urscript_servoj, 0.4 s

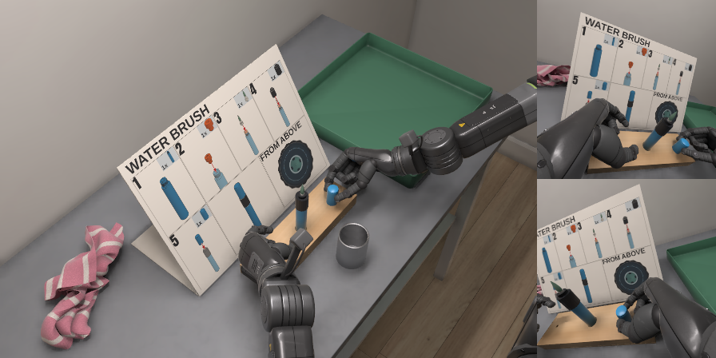R joints 60 65 -90 116 -5 -26 147, 483 -168 62, 26 77 -58, 95 -33 -1, 8, tips 15 30 124, 15 62 125, 7 44 72, -10 40 63, -21 40 57. L joints 32 32 -43 112 33 -46 79, 494 8 101, 9 -81 -58, -99 -10 -1, 22, tips 15 -21 124, 15 -73 125, 6 -44 74, -10 -40 66, -22 -39 60. Torso joints 283. Camera 132 521 1008, 39 -52 -76, -82 -58 -2
servoj([1.0454, 1.1375, -1.5741, 2.0182, -0.0884, -0.4474, 2.5632]) # right
rq_move(235) # right
set_thumb([0.015, 0.030, 0.124]) # right
set_index([0.015, 0.062, 0.125]) # right
set_middle([0.007, 0.044, 0.072]) # right
set_ring([-0.010, 0.040, 0.063]) # right
set_little([-0.021, 0.040, 0.057]) # right
servoj([0.5589, 0.5501, -0.7548, 1.9500, 0.5756, -0.8103, 1.3812]) # left
rq_move(197) # left
set_thumb([0.015, -0.021, 0.124]) # left
set_index([0.015, -0.073, 0.125]) # left
set_middle([0.006, -0.044, 0.074]) # left
set_ring([-0.010, -0.040, 0.066]) # left
set_little([-0.022, -0.039, 0.060]) # left
set_torso([0.283])

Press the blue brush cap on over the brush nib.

servoj([1.1806, 1.1860, -1.6081, 2.1014, 0.0943, -0.4809, 2.4524]) # right
rq_move(255) # right
set_thumb([0.017, 0.051, 0.117]) # right
set_index([0.018, 0.043, 0.118]) # right
set_middle([0.007, 0.044, 0.067]) # right
set_ring([-0.010, 0.040, 0.058]) # right
set_little([-0.021, 0.041, 0.054]) # right
set_index([0.016, -0.073, 0.125]) # left
set_little([-0.021, -0.039, 0.060]) # left
